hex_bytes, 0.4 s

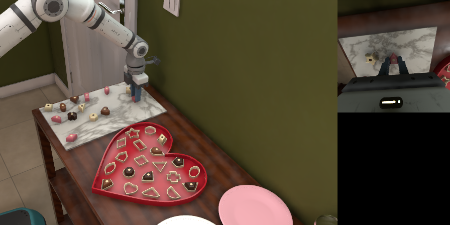R -69 846 1139, 1 100 0, 56 0 -83, 23. Base. Camera 1657, 5 63 78, 100 -8 0

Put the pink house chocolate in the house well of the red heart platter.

7FE80675C7FF7FF7F3CE5800800800
